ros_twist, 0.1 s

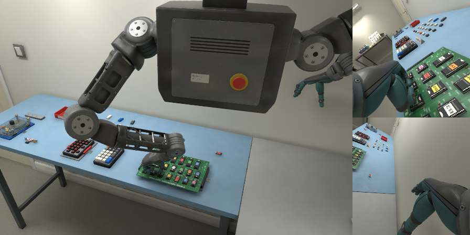R 352 -381 307, 1 0 -100, 64 77 0, 96, tips 15 -12 123, 21 106 124, 4 106 125, -13 107 122. L 43 236 20, 1 0 -100, -13 -99 0, 0, tips 17 -36 105, 20 -53 103, 7 -43 69, -10 -40 61. Base. Camera -736 -37 803, 83 19 -52, 23 -97 1

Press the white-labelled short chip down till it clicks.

right_twist: {linear: {x: 0.000, y: 0.000, z: 0.000}, angular: {x: 0.00, y: 0.00, z: 0.00}}
right_gripper: {position: 0.096}
right_thumb: {thumb_x: 0.000, thumb_y: 0.000, thumb_z: 0.000}
right_index: {index_x: 0.000, index_y: 0.000, index_z: 0.000}
right_middle: {middle_x: 0.000, middle_y: 0.000, middle_z: 0.000}
right_ring: {ring_x: 0.000, ring_y: 0.000, ring_z: 0.000}
left_twist: {linear: {x: 0.018, y: -0.022, z: 0.103}, angular: {x: -0.15, y: 0.03, z: -0.11}}
left_gripper: {position: 0.000}
left_thumb: {thumb_x: -0.004, thumb_y: 0.066, thumb_z: 0.027}
left_index: {index_x: -0.008, index_y: -0.073, index_z: 0.020}
left_middle: {middle_x: 0.001, middle_y: -0.005, middle_z: 0.022}
left_ring: {ring_x: 0.000, ring_y: 0.000, ring_z: 0.028}
cmd_vel: {linear: {x: 0.000, y: 0.000}, angular: {z: 0.00}}
